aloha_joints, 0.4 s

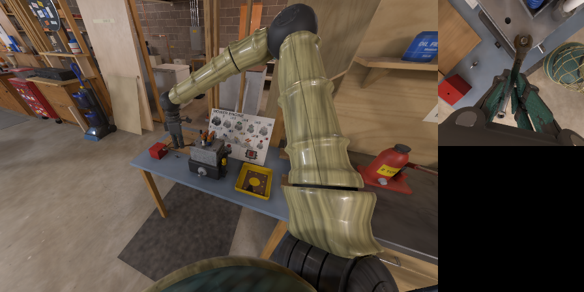R joints 135 28 33 101 -51 -59 -29, 754 -192 214, -1 1 -100, -94 35 1, 13. Torso joints 600. Base. Head -32 38. Camera 122 -46 681, 67 -42 -62, -53 -85 0
[2.353, 0.495, 0.580, 1.763, -0.884, -1.030, -0.500, 0.12, 0.600, 0.000, 0.000, 0.000, -0.560, 0.663]

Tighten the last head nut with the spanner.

[2.355, 0.459, 0.528, 1.706, -0.836, -1.008, -0.273, 0.00, 0.600, 0.000, 0.000, 0.000, -0.557, 0.662]
